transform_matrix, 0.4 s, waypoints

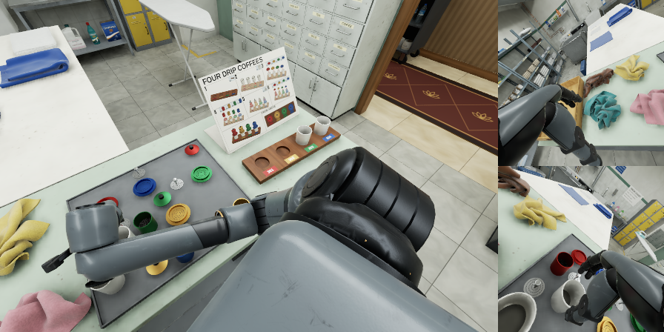R 521 -25 102, 0 0 -100, 98 -20 0, 69, tips 16 4 124, 27 89 125, 6 90 125, -13 40 66. L 430 466 364, 0 0 -100, -98 -19 0, 96, tips 17 13 122, 29 -106 123, 6 -107 125, -18 -107 121. Base. Head -52 50. Camera 97 -60 659, 39 -50 -77, -79 -62 0
right matrix: 0.197 0.980 0.001 0.521 0.980 -0.197 0.004 -0.025 0.004 0.001 -1.000 0.102; gripper: 0.069; thumb: 0.016 0.004 0.124; index: 0.027 0.089 0.125; middle: 0.006 0.090 0.125; ring: -0.013 0.040 0.066
left matrix: 0.186 -0.983 -0.004 0.430 -0.983 -0.186 -0.004 0.466 0.003 0.005 -1.000 0.364; gripper: 0.096; thumb: 0.017 0.013 0.122; index: 0.029 -0.106 0.123; middle: 0.006 -0.107 0.125; ring: -0.018 -0.107 0.121
base: 0.000 0.000 0.000
head: -0.906 0.881

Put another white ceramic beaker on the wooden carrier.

right matrix: 0.197 0.980 0.002 0.521 0.980 -0.197 0.005 -0.025 0.005 0.001 -1.000 0.067; gripper: 0.060; thumb: 0.016 0.009 0.124; index: 0.027 0.085 0.125; middle: 0.006 0.085 0.124; ring: -0.013 0.040 0.067
